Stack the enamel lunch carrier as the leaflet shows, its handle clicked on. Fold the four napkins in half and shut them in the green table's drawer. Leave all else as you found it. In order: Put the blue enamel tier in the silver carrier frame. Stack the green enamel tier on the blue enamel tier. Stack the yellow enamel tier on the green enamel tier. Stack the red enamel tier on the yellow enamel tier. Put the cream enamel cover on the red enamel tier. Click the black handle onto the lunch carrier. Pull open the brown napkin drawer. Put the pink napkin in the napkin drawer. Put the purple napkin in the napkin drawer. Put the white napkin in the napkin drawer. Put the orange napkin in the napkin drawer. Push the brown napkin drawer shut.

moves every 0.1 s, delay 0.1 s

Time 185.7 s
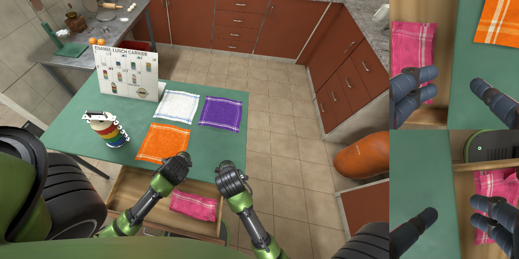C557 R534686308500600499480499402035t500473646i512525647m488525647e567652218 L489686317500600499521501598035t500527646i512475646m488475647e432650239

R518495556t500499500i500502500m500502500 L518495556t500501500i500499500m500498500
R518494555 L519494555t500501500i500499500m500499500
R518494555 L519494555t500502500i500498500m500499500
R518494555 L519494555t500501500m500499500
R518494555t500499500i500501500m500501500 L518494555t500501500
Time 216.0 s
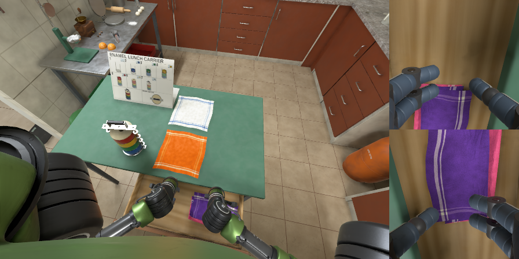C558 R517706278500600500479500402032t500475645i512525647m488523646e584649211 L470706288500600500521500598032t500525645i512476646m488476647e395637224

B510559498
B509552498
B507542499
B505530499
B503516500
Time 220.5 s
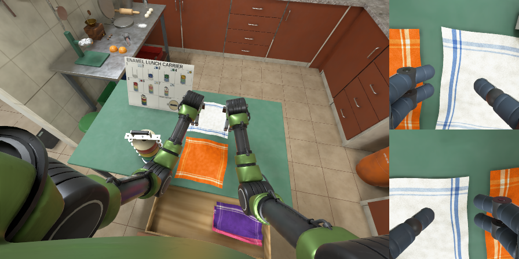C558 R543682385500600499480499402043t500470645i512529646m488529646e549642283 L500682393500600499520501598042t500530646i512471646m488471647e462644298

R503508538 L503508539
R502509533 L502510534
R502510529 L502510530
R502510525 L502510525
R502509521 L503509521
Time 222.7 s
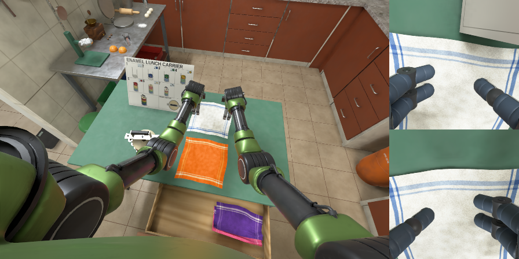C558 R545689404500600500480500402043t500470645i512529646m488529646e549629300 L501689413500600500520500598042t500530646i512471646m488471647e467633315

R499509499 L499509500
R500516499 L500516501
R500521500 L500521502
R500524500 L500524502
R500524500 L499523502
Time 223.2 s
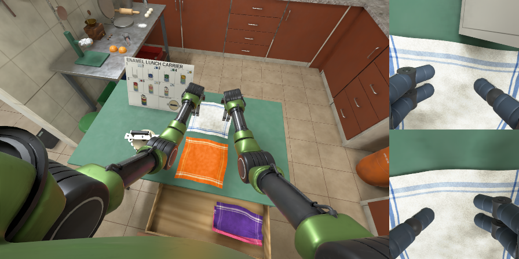C558 R545695405500600500480500402043t500470645i512529646m488529646e548628302 L501695414500600500520500598042t500530646i512471646m488471647e467632316

R500521500 L499521501
R500515499 L499516500
R500510499 L500511499
R500508498 L500507499
R500507498 L500506499
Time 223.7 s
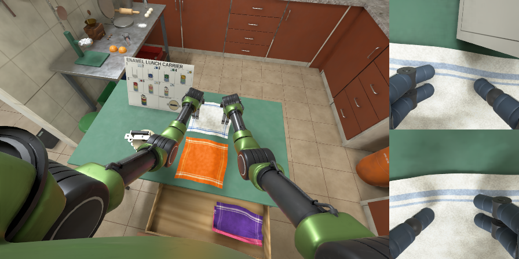C558 R545702405500600500480500402043t500470645i512529646m488529646e548627303 L501702414500600500520500598042t500530646i512471646m488471647e467631317

R500506499 L500505499
R500505499 L500505499
L500504499
hold
hold
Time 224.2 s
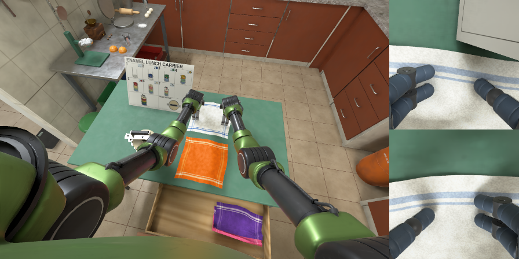C558 R545704405500600500480500402043t500470645i512529646m488529646e548626304 L501705415500600500520500598043t500530646i512471646m488470647e467630318

R500502499 L500501499500499500500
Ri500500501m500500501
hold
Rm500500501
R500502498
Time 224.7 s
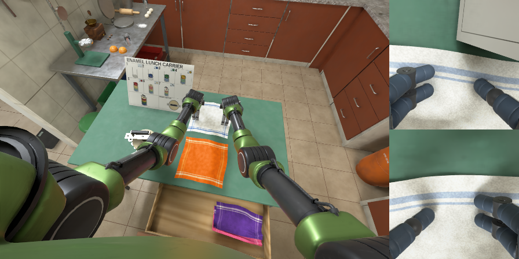C558 R545704406500600500480500402043t500470645i512530647m488530647e548625305 L501705415500600500519500598043t500530645i512471646m488470646e468630319

hold
Li500499501
hold
Rt500505500i500495500m500495500 Lt500495500i500505500m500505500
hold
Rt500505500i500495500m500495500 Lt500495500
Rt500505500i500495500m500494500 Lt500495500i500505500m500505500
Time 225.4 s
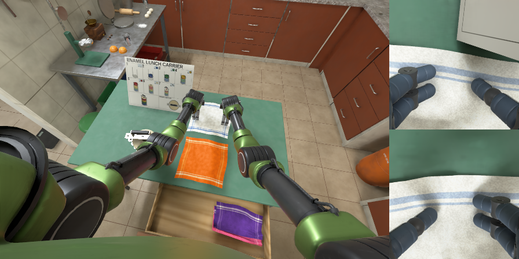C558 R545704405500600499480499402037t500474645i512528647m488528647e548626305 L501705415500600500519500598036t500526646i512473647m488474647e468630319

Rt500505500i500495500 Lt500495500i500505500m500505500
Rt500505500i500494500m500498500 Lt500495500i500505500m500505500
Rt500505500m500499499 Lt500495500i500506500m500505500
Rt500505500i500499499 Lt500495500m500505500
Rt500505500 Lt500495500i500501500m500505500
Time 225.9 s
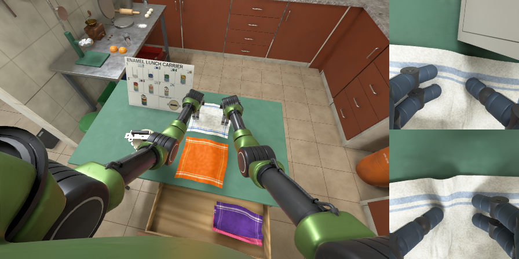C558 R548710404500600499480499402029t500481645i512528647m488526646e551631304 L504710414500600500519500598026t500520646i512474647m488480647e470635318

Rt500505500 Lt500495500m500505500
Rt500505500i500499500 Lt500494500m500505500
Rt500505500i500499500 Lt500494500m500505500
Rt500505500i500500501 Lt500494499i500502499m500505500
Rt500501500i500499500 Lt500498499m500505500
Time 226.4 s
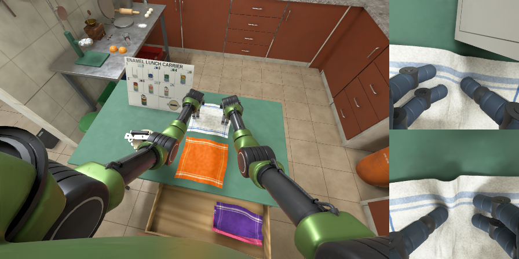C558 R545704406500600500480500402025t500485646i512529647m488526646e548626305 L501704415500600500519500598017t500515646i512473647m488487647e468630319

Rt500515493i500488497m500489497 Lm500505500
Rt500528484i500476492m500477493 Lm500505500
Rt500535476i500468488m500470489 Lm500505500
Rt500525483i500475490 Lm500506500
Rt500520487m500478491 Lm500504499
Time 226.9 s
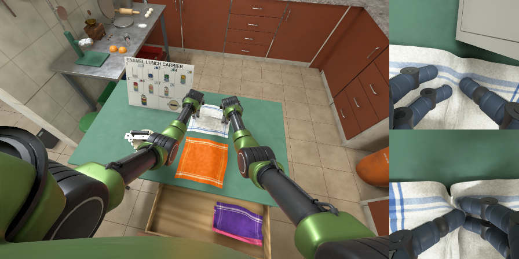C558 R545705405500600500480500402000t500503637i512513643m488515643e548626305 L501704415500600500519500598014t500514645i512474646m488492647e468630318

Ri500481492 Lt500486494i500511497m500512494
Rm500477490 Lt500473485i500522493m500522488
Rt500520486i500479491 Lt500466477i500530488m500527483
Rm500476489 Lm500526484
Lt500476484i500518492m500526484
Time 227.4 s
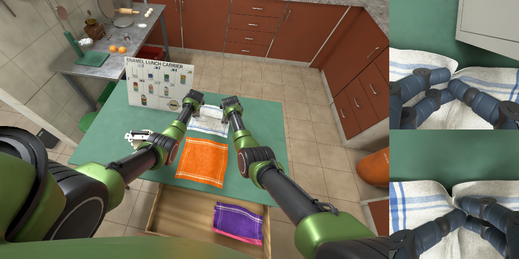C558 R545705405500600500480500402000t500504638i512513644m488515644e548626304 L501705415500600500519500598000t500502640i512492641m488497645e468630318

Rt500521485
Ri500479490m500476489 Lt500483489i500512495m500520488
hold
Lt500512509i500493506m500493506
Lt500511509i500494506m500493506
Lt500509508i500496505
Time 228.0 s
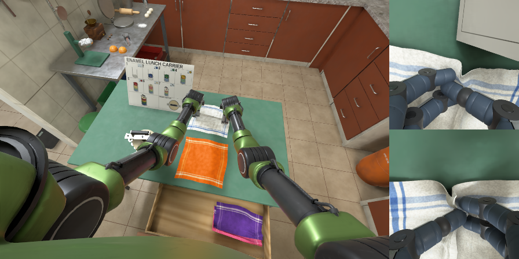C558 R545705405500600500480500402000t500504638i512513644m488515644e548626304 L501705415500600500519500598000t500497640i512491644m488506643e468630318

R500499499 Lt500506505i500500502
Lt500504505i500502501
Li500503501
R500498499 L500499499t500505504i500504501
R500497499 L500499499i500505500
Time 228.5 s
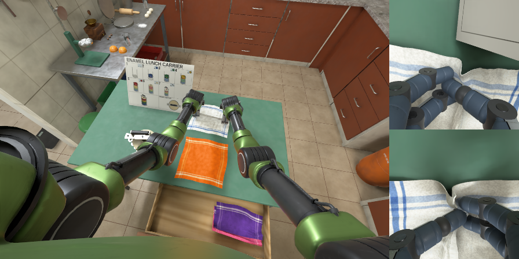C558 R545705405500600500480500402000t500504638i512513644m488515644e548626304 L501704415500600500519500598000t500495642i512491647m488504645e468630318

R500496499 L500498499i500506499
R501495499 L500496498i500507499
R501493499 L500494498i500508499
R501491498 L500492498t500505502i500507498m500497501
R500490498 L500490499t500490494i500516492m500508495
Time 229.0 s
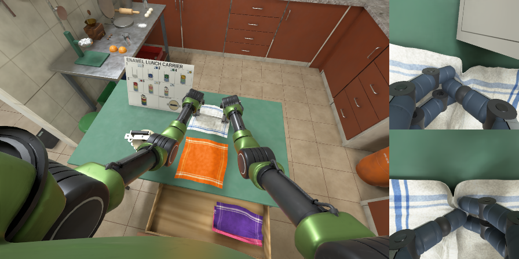C558 R545703405500600500480500402000t500504638i512513644m488515644e548627303 L501703415500600500519500598000t500496643i512493649m488504645e467631317

R500489498 L500489499t500479484i500526484m500518488
R500488498 L500488499t500472477i500531480m500524483
R500487498 L500487499
R500487499 L500487499t500477481i500525484m500522485
R500487499 L500487499t500517508i500489506m500487505
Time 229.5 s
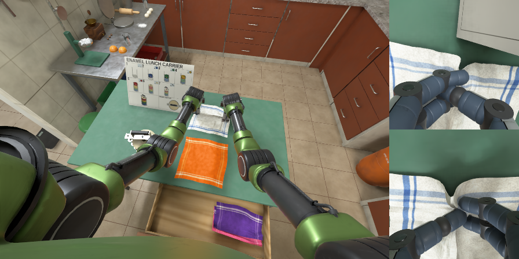C558 R545698405500600500480500402000t500504638i512513644m488515644e548628302 L501698415500600500519500598000t500488637i512507641m488510641e467632317

R500488499 L500488499t500517509m500486505
R500491499 L500491499t500516508
R500494499 L500494499i500492504
L500496499t500514506m500490504
Li500492504
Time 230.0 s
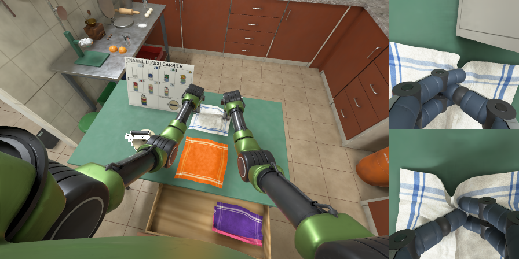C558 R545695405500600500480500402000t500504638i512513644m488515644e548628302 L501695415500600500519500598000t500492639i512503644m488505642e467632316

Lt500515506
Lm500490505
Li500491505m500489505
Lt500514506
Li500490505
Lt500514505
Li500489505m500488505
Lt500514505
Li500489506m500488506
Lt500513505
hold
Lt500513504
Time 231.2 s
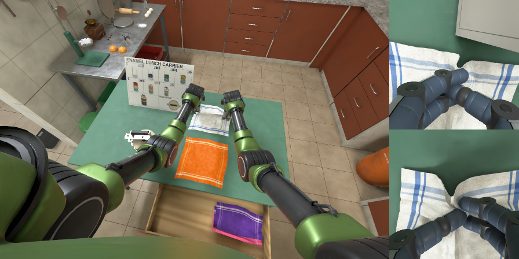C558 R545695405500600500480500402000t500504638i512513644m488515644e548628302 L501695415500600500519500598000t500495638i512507644m488508642e467632316

Lm500487506
Lt500512504m500487506
Lt500511504i500488506m500487506
Lm500487506
Lt500510503m500487506
Lm500487506
Lt500510503i500487506
Lt500510503i500487506
hold
Lt500510503m500486507
L501500499t500513503i500483507m500483507
L501501498t500519504i500478508m500477508
L502501498t500522504i500476508m500474508
L502501498m500474509
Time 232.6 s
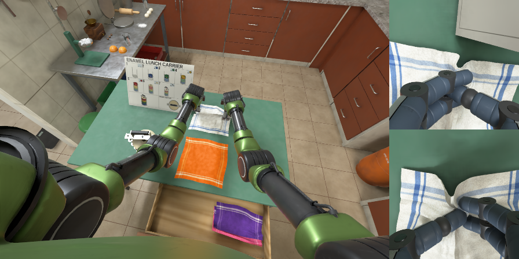C558 R545695405500600500480500402000t500504638i512513644m488515644e548628302 L501696415500600500519500598000t500499635i512511641m488511640e467632316

L502501499t500522505i500475509
L502501499t500520504m500472510
L502501499t500522504i500467511m500473510
L502501499t500523506i500474511m500472511
L502501499t500525507i500466512m500464513
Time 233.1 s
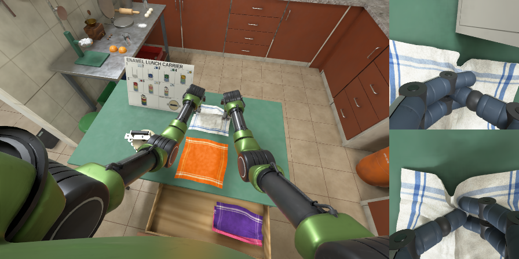C558 R545695405500600500480500402000t500504638i512513644m488515644e548628302 L502696415500600500519500598000t500502633i512513637m488512637e468631317

L502501499t500521506i500469512m500471512
L502501498t500526506i500462513m500465513
L502501498t500523507i500468513m500467513
L502502498t500530507i500462513m500460513
Lt500521507i500471513m500470513
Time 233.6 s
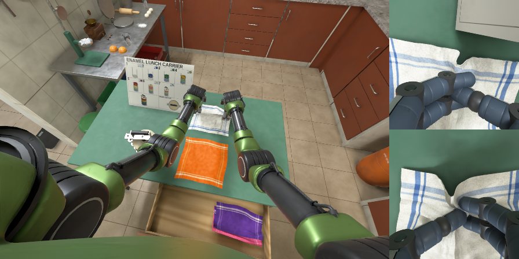C558 R545695405500600500480500402000t500504638i512513644m488515644e548628302 L503697414500600500519500598000t500503632i512512636m488512636e468631317

L502501499t500530507i500456514m500457514
Lt500518504i500473504m500476503
L501500499t500510503i500485500
Lt500503503m500495498
L500500498t500499503i500499499m500499499
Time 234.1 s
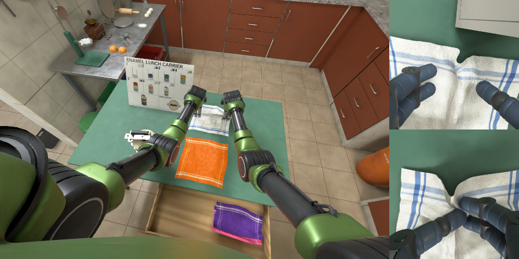C558 R545695405500600500480500402000t500504638i512513644m488515644e548628302 L504698415500600500519500598046t500534641i512470649m488470649e468631317

Li500500499
hold
L500499499t500499501i500500499m500501499
Lt500499501
Lt500499501
Lt500499501
L500500499
L500502499499501500500t500499501i500501499
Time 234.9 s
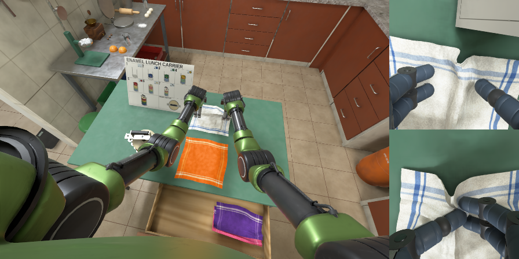C558 R545695405500600500480500402000t500504638i512513644m488515644e548628302 L504698415500600500519500598043t500531645i512470648m488471647e468631317

L500505499497501501500
L500507499
L500508499496500501500
L500508499
L500507499
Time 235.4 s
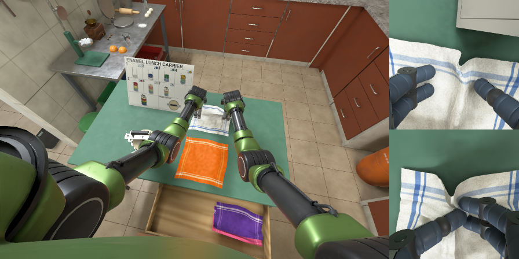C558 R545695405500600500480500402000t500504638i512513644m488515644e548628302 L504701415499600496520504598042t500531646i512471647m488471647e469628320

L500506499
L500505499
L500505499
L500505498
L500504498
